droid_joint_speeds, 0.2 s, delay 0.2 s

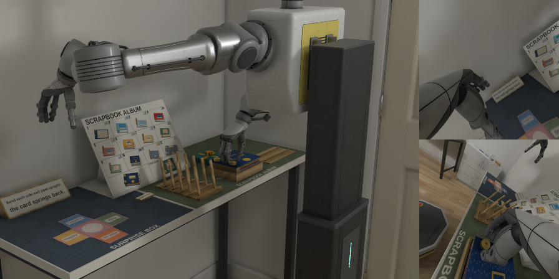R joints 27 69 -72 125 56 -31 -15, 412 -231 81, 1 -1 -100, 23 97 -1, 31, tips 15 27 135, 26 74 135, 7 75 136, -11 44 71. L joints 26 87 -36 126 51 -58 57, 575 419 339, 0 0 -100, -100 0 0, 104, tips 9 10 133, 25 -112 135, 6 -113 135, -11 -113 131. Torso joints 889. Base. Camera -759 1418 766, 59 -76 -29, -79 -62 0

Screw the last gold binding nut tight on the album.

[0.47, -0.41, -0.06, -0.47, 1.02, -1.27, -2.14, 0.71, 0.000, 0.000, 0.000, 0.000, 0.000, 0.000, 0.000, 0.000, 0.000, 0.000, 0.000, 0.000, 0.00, 0.00, 0.00, 0.00, 0.00, 0.00, 0.00, 0.00, 0.000, 0.000, 0.000, 0.000, 0.000, 0.000, 0.000, 0.000, 0.000, 0.000, 0.000, 0.000, 0.000, 0.000, 0.000, 0.00]
